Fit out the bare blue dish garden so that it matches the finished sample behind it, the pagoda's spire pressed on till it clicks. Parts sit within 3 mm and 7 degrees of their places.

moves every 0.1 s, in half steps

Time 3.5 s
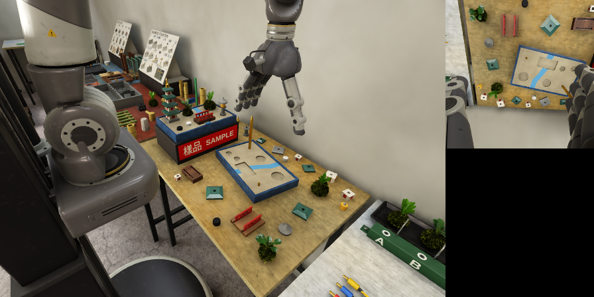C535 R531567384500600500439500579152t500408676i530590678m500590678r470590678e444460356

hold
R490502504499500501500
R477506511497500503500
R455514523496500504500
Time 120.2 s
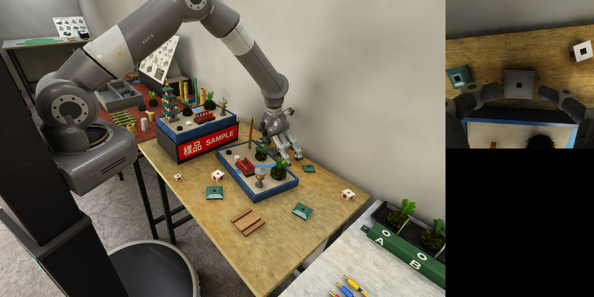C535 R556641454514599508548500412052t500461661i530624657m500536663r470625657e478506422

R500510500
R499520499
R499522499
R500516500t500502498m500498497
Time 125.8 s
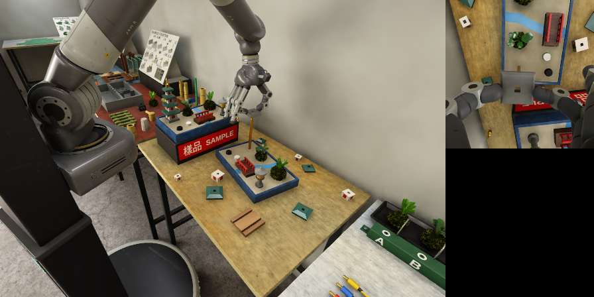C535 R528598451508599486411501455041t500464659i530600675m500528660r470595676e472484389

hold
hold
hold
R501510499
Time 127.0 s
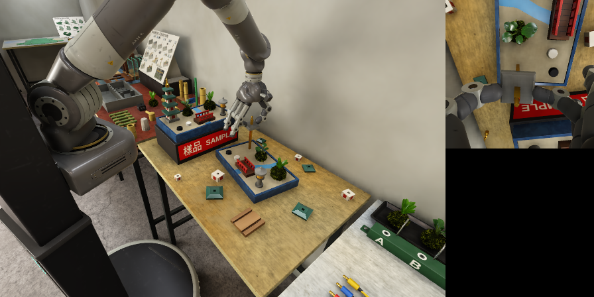C535 R528612451499600499411499454041t500463659i530600675m500528660r470595676e479490384

R503534494541500521500
R501528496537500520500e542556401
R501524496531500517500e546578394
R501524496530502515500e546598388
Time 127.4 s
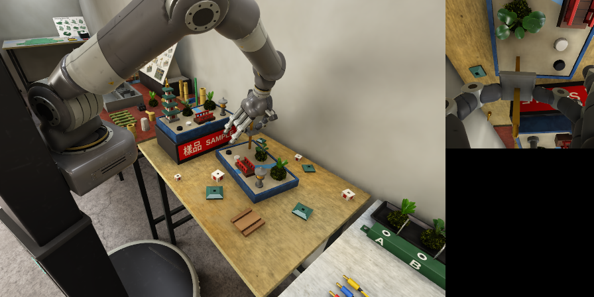C535 R528618450486596525411499454041t500463659i530600675m500528660r470595676e488503364

R503522497527502513500e538606397
R501524499523500511500e530610414
R500526497520500511500e521614425
R501526499517500508500e514612435
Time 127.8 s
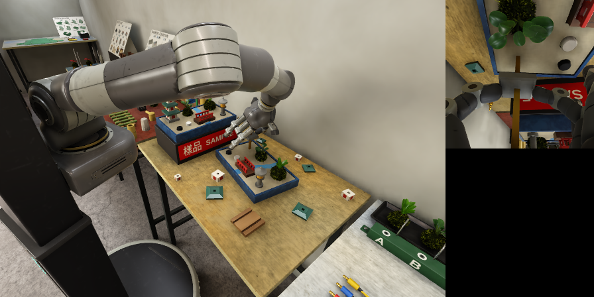C535 R528624450478589541411499455041t500463659i530600675m500528660r470595676e494527344

R501526499511500506500t500505499m500491496e507580459
R500524500e504542484
R499514501
hold
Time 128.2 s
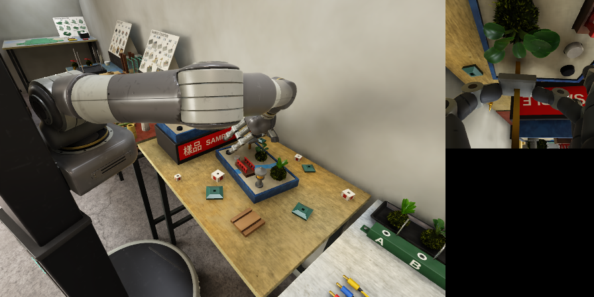C535 R528627450477587544411499455041t500463659i530600675m500527659r470595676e496538339

R500500500
hold
R500500500t500504498m500494497
R500504500m500495498
R500510500t500503498i500501499m500496498r500502499
R500514500i500503498m500497499r500505498
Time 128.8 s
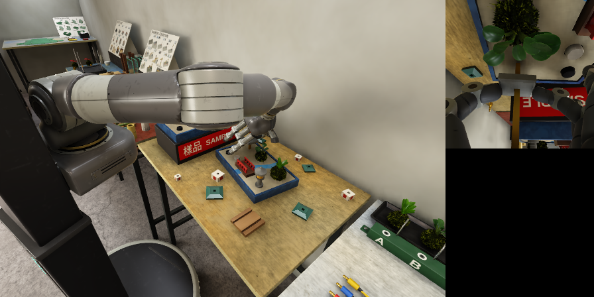C535 R528629450477587544411499455041t500463659i530600675m500527659r470595676e496539339

R500512500t500502499i500504497r500508496
R500512500500500503500i500504497m500497499r500508496e503518500
R500514500i500505497m500498499r500508496e504522501
R500514500497502503500i500506497r500507496e504522501
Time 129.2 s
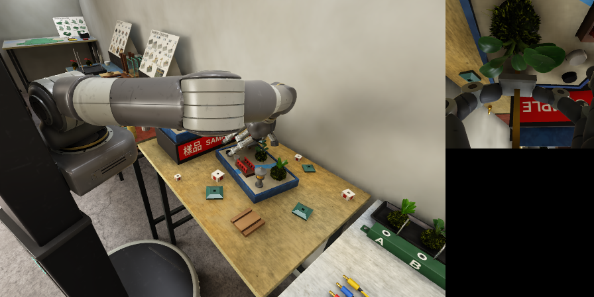C535 R528632450476587544411498454041t500463659i530605671m500528660r470605672e497542339

R500512500497502503500i500505497r500505496e503520500
R501512501i500504497r500504497e503522500
R500512500500500503500i500503498r500504498e503524500
R500512500499500504500i500503498r500503498e504524504
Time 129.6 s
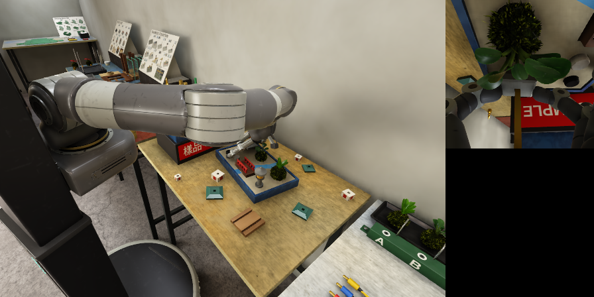C535 R528635450474587543411495455041t500463658i530611668m500528660r470611667e497547340

R500512500r500502499e504524504
R500512500499500501500i500501499e503520503
R500508500t500501500m500499500e503520503
Rt500501500i500500501r500499501
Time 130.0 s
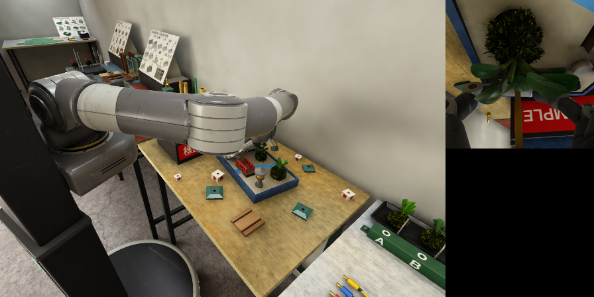C535 R529637450472587542411493455041t500463658i530613666m500528660r470613666e498552340

R500498500t500499500i500499501m500501500
Rt500497504m500503500
Rt500496506i500493504m500504500
Rt500495509i500502498m500508504r500501499
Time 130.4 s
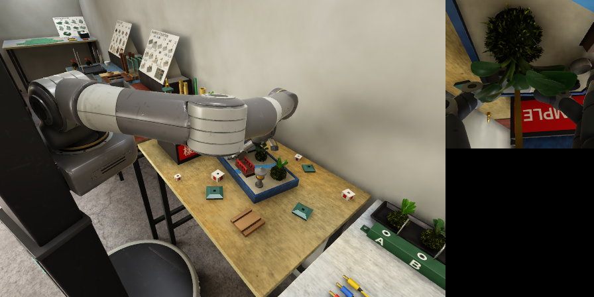C535 R528636450472587542411493455046t500461662i530609669m500530660r470612667e498552340

Rt500497505i500509493m500509508r500506495
Rt500501500i500518485r500509493
Rt500500498i500515487r500509493
R499498499i500510491r500506495
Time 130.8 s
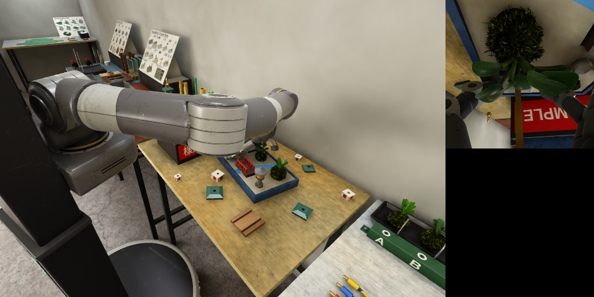C535 R529637450473587542411493455057t500459666i530618663m500539668r470621661e498552340

R499480499t500500497i500503497r500504497
R500458497500502500500t500503496i500506495m500496494
R497432483496510499500t500505493m500495493
R496412462490522496500m500496494r500501499e472430458
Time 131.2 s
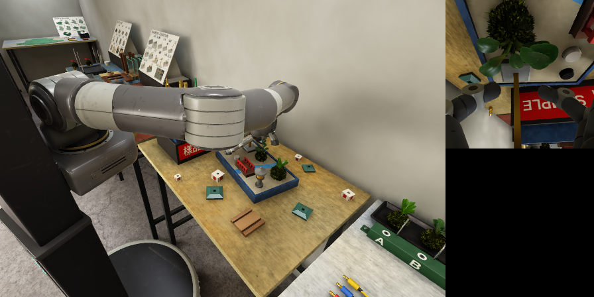C535 R528628449475587542409493458050t500462662i530622660m500535663r470623658e496545337

R489420435484538493500m500498497
R483444418480550492500
R473480414476558493500t500500501e439416445
R462510419475560497500t500499503i500498501m500497499r500499500
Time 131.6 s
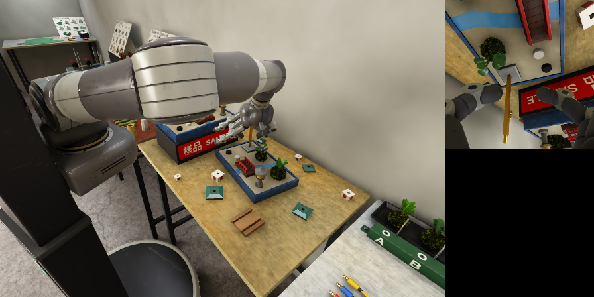C535 R525616432494594534400496494046t500464657i530625657m500533660r470623659e484526324

R450528431475560500500t500500501i500500499m500499500r500502498
R440536441473560501500i500499501m500498499r500501499e473438507
R429542449472560506500t500502499i500502498m500501501e489452520
R419546459475560509500t500501499r500505496
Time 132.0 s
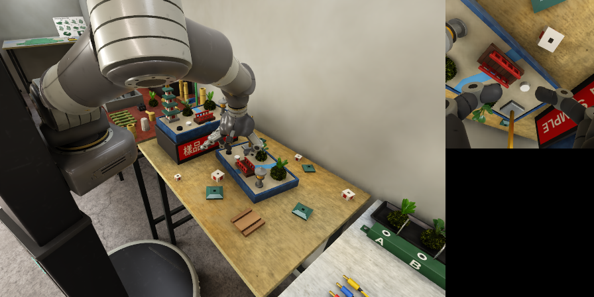C535 R511624418504599515409498541045t500464658i530625657m500532659r470621661e477513324

R419550470477554509500
R432558480482542510500r500503497
R455560489489528509500i500503497e531524528
R477548494493514504500i500503497e525528514
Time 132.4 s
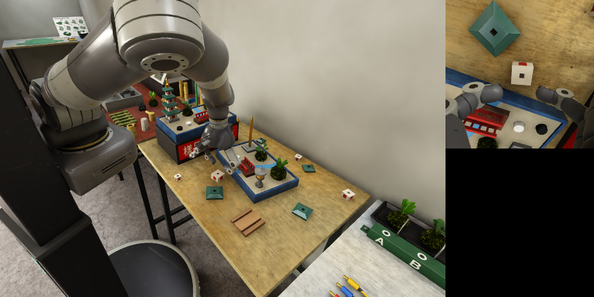C535 R497636413501600501427500568045t500465658i530619662m500533660r470624657e482513331

R492528497i500503497
R497512500i500506495
hold
Ri500505496
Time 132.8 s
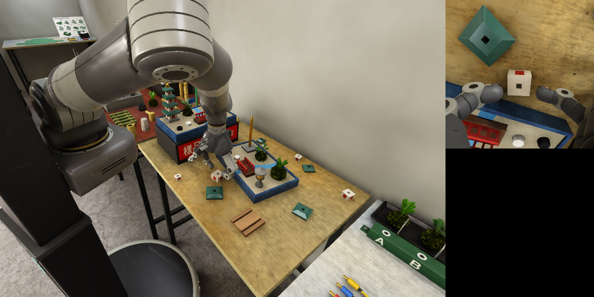C535 R496640413500600499428501569045t500465658i530622660m500533660r470624657e484515332

Ri500503497
R500504500
R500514500
R500522500
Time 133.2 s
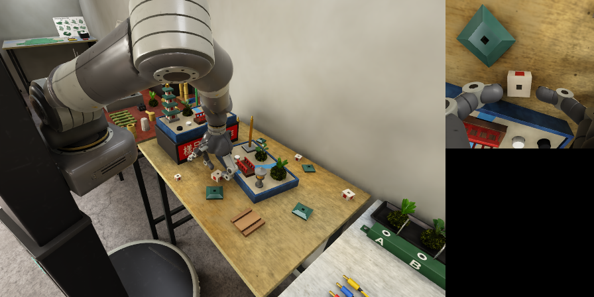C535 R496642413500600499428500569045t500465658i530624657m500533660r470624657e484516333

R500520500
R500512500t500505500m500493500
R500506500t500510500m500488500
R501504501t500511500m500493500
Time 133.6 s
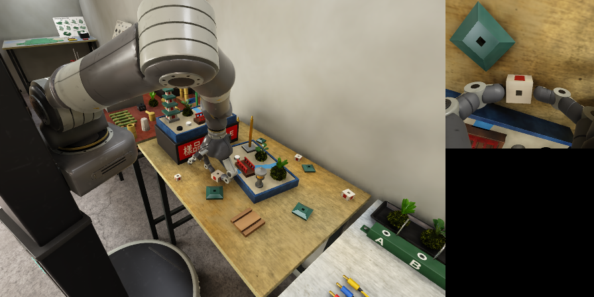C535 R496645413500600499428500569035t500468658i530625657m500527661r470624657e486518333

Rt500503499i500498502m500498498r500499501
Rt500502499i500493506m500496497r500493506
Ri500493506
Rt500503499i500492506m500494498r500492506
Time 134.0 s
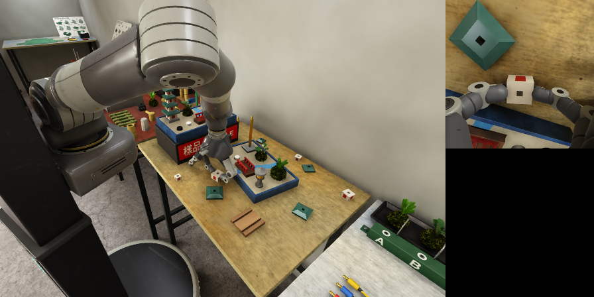C535 R496645413500600499428501569032t500471658i530620661m500527660r470619661e486518334

Ri500492506m500494498r500492506
Ri500492506r500492506
R500496500i500492505r500492505
R500484500i500492505r500492505
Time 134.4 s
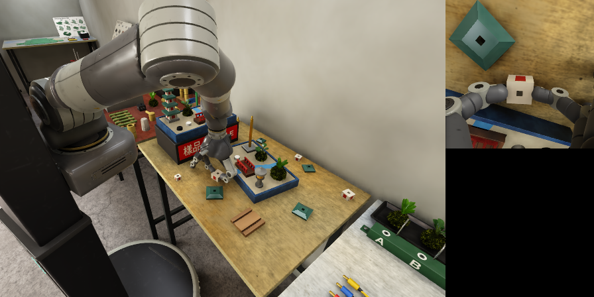C535 R496645413500600499428501569031t500471658i530610668m500526660r470610668e486518334

R501466504501498501500i500492505r500492505e487482490
R507440510501490501500i500492505r500492505e480470494
R520422523500478500500i500493504r500493504e480458509
R535416544497460500500e493462530
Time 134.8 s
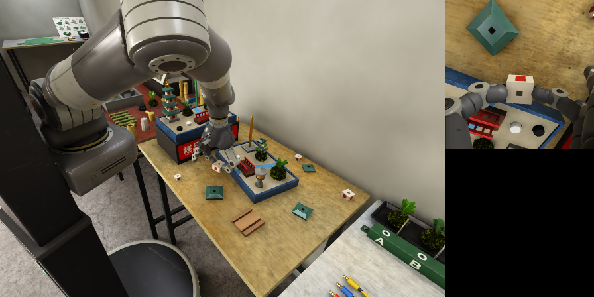C535 R498633415500600500422500563031t500471658i530600674m500526660r470600674e482511333

R550416561496446501500e506470548
R557420568496440501500e511474559
R558420569496438501500i500498500r500498501e514478562
R557420571497438500500e513480564
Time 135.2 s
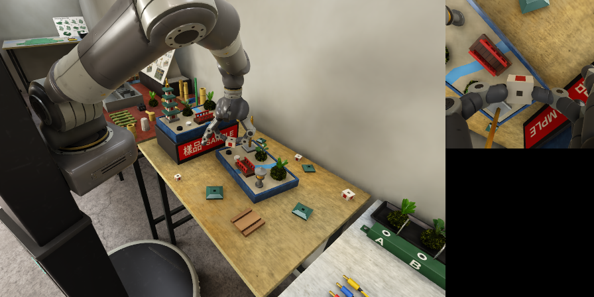C535 R510614429500600497403500523031t500471658i530598675m500526660r470598675e484505345

R557422571496438499500i500498501e510482564
R555422566497440497500
R551426562497444497500
R544438552497452497500
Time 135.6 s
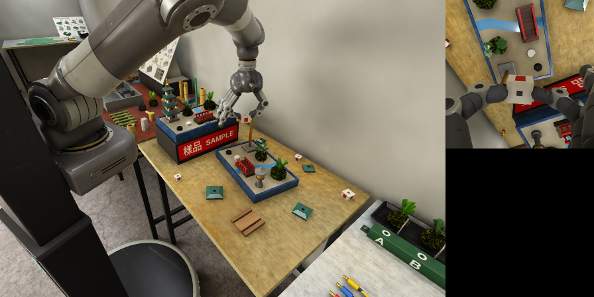C535 R523597443502600495403501478031t500471658i530596676m500526660r470597676e486501359

R534460542499460499500
R526492531499470499500e513512527
R517518520500482497500
R509526508500492497500
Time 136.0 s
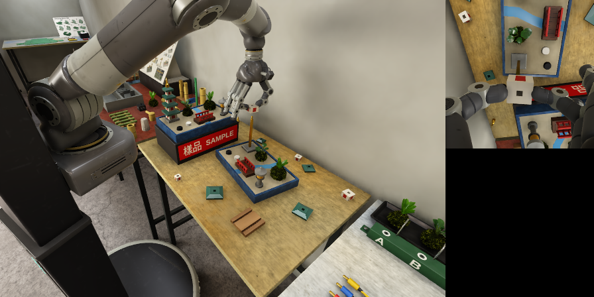C535 R529594451504600494411501455031t500471658i530596676m500526660r470597676e488502366

R503522503
hold
hold
hold
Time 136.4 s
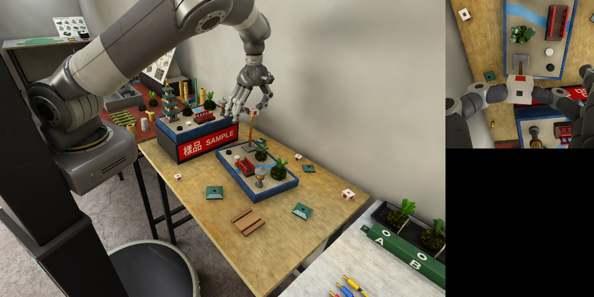C535 R529597451505600494411502455031t500471658i530596676m500526660r470597676e489504367

hold
R500506497507500501500t500503498m500496499
R500512497513500501500i500502499r500501499
R500516497510500501500t500502499i500505497m500497500r500503498
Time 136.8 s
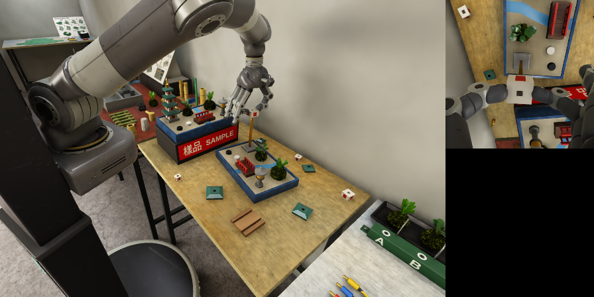C535 R529598451504600499411503455032t500472658i530596676m500527660r470597676e489505363

R499518499504500501500i500507496r500506496
R499524501i500508496m500497499r500508496
R500528500503500500500t500501499i500508496m500497499r500508496
R501536499506500503500i500507496r500507496
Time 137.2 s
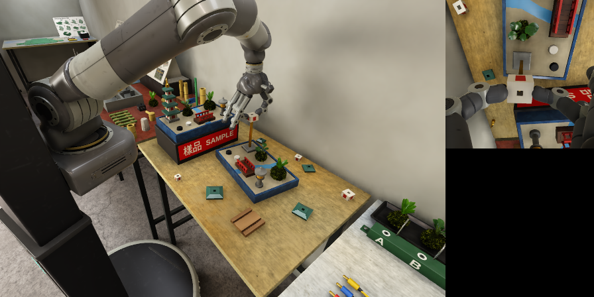C535 R529603451504600502411504455032t500471657i530605671m500527661r470606671e491508361

R501542499511500506500i500505497m500498499r500505497e517542472
R500538500518498510500i500504497r500504497
R499532499524498513500t500501500i500503498r500503498
R499526499524498513500i500503498
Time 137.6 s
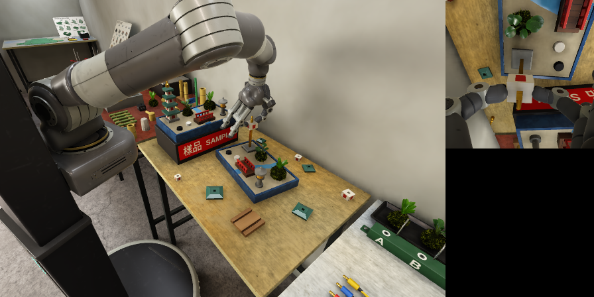C535 R529612451497599514411504455033t500471657i530611668m500527661r470611668e494518353

R500524500525498514500
R500524500527500513500r500502499
R500524497525500511500i500501499m500497499
R500526497524500513500r500501499
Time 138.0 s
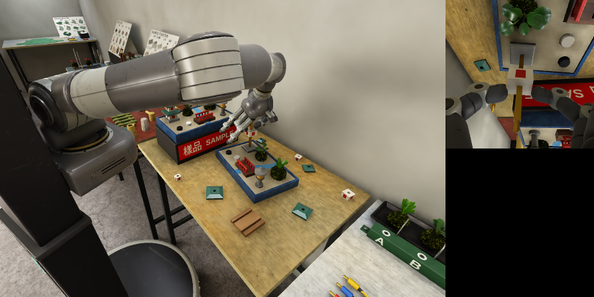C535 R529617451488594533411504455031t500471658i530613667m500526660r470613666e495531342

R500532500523500514500t500502500r500501499
R500542500518498510500r500500499e503572472
R501538499511500506500t500504500i500512491m500497500r500511491
R500518500t500499500m500500501
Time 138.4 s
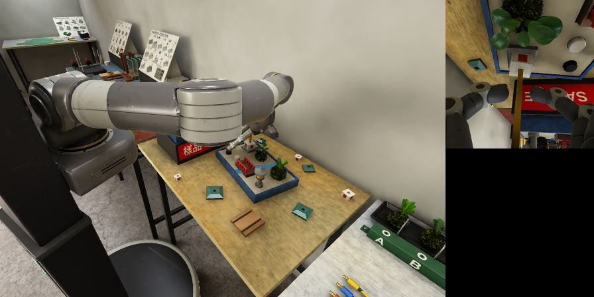C535 R529625452481587545411504455027t500473658i530617664m500524660r470616664e495544336

R500504500500500500500t500501500i500505496m500498500r500506496
Rt500503500i500502498m500498500r500503497
R500500500t500501499i500501499m500498499r500499501
Rt500499500i500504496m500503500r500501499
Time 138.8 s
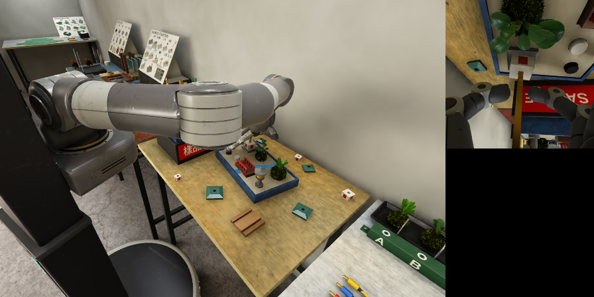C535 R529625452480587545411503455023t500475658i530621660m500522660r470621660e495545336

Rt500490500m500511500r500505496
Ri500504496
Ri500505496r500502498
hold
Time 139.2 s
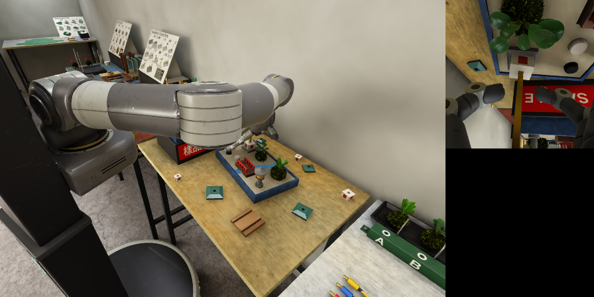C535 R529625452481587545411504455042t500466658i530622659m500532660r470625657e495545336

Ri500503497
Rt500497502m500503502
R501488496t500496504m500504504
R506472489
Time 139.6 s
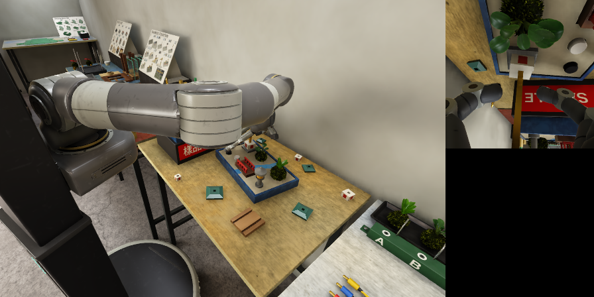C535 R529624451481587545411504455048t500463659i530625657m500535662r470625657e495544336

R515464465496504499500
R530464433492508497500
R535476408487512496500e470460459
R532490391483514494500e465462453
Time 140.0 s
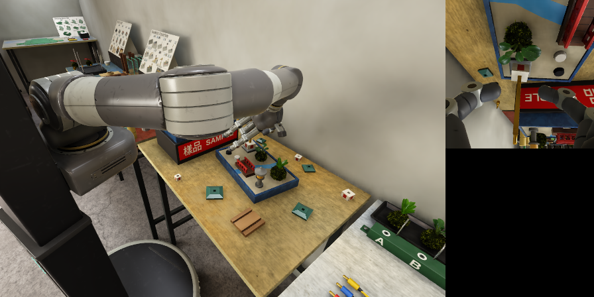C535 R534618438485590541408503460052t500461662i530625657m500537664r470625657e490536329

R507502391480516494500e457456452
R474506398479518496500e450448453
R440512410476518496500e446442458
R416520422475520497500e446440466
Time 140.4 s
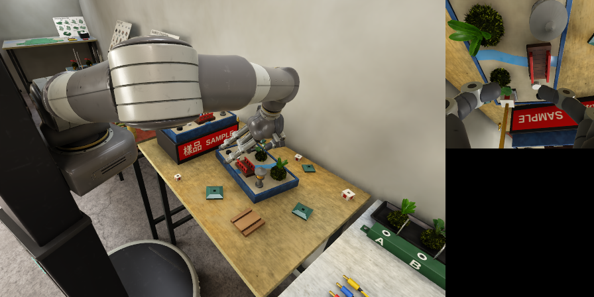C535 R530619415493596528404501472052t500461662i530625657m500537664r470625657e479525318

R401528432475520497500e450442476
R397534439476518499500e456448485
R398540441477518500500e466458492
R404544444477518503500e476458504
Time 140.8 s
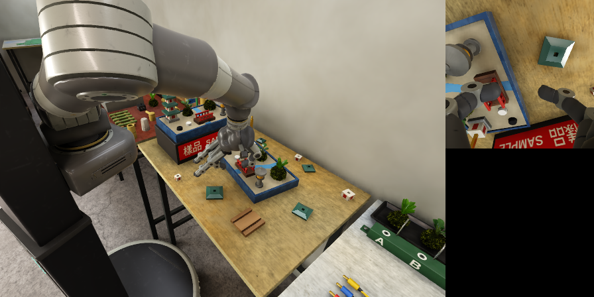C535 R507627400498599511401499487052t500461661i530625657m500537664r470625657e468514314

R421550452480514503500e492452528
R442558465484510501500e509454545
R469550480492506503500e518466547
R487536493e520480540
